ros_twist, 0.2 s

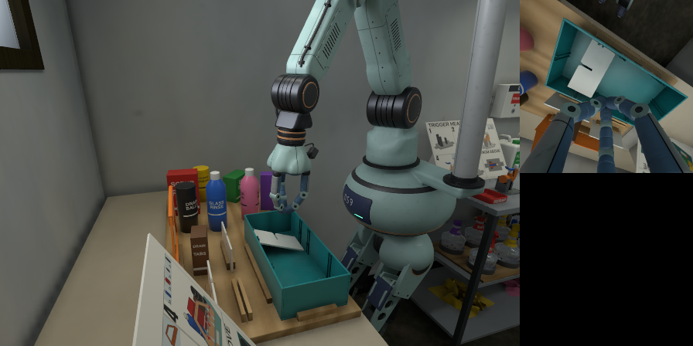R 391 170 161, 6 0 -100, 1 100 0, 0, tips 0 -8 147, 6 3 147, -6 3 147. Base. Camera 616 726 455, -27 -90 -33, -96 29 0

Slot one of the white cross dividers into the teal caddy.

twist: {linear: {x: 0.000, y: 0.000, z: 0.000}, angular: {x: 0.00, y: 0.00, z: 0.00}}
gripper: {position: 0.000}
thumb: {thumb_x: 0.000, thumb_y: 0.000, thumb_z: 0.000}
index: {index_x: 0.000, index_y: 0.000, index_z: 0.000}
middle: {middle_x: 0.000, middle_y: 0.000, middle_z: 0.000}
cmd_vel: {linear: {x: 0.000, y: 0.000}, angular: {z: 0.00}}
